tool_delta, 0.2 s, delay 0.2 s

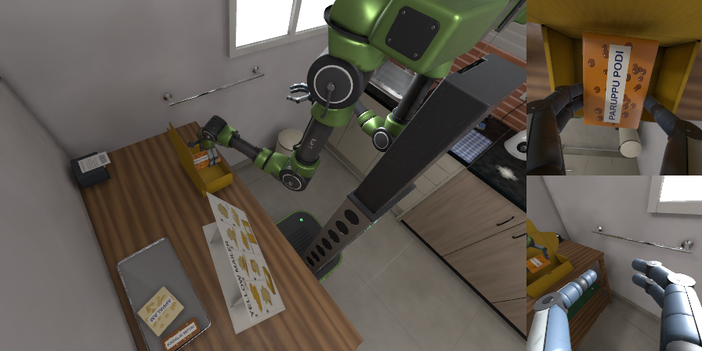R 213 708 994, -90 31 30, 31 0 95, 50, tips 0 -34 145, 12 33 147, -12 33 146. L -164 870 701, -6 100 -6, -58 1 81, 80, tips 0 49 145, 12 -48 146, -12 -49 147. Base. Camera 1834, 9 81 58, 99 -11 0

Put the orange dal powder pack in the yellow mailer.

R500500500t500500500i500500500m500500500 L501506504499500500485t500488500i500514499m500506500 B500500500
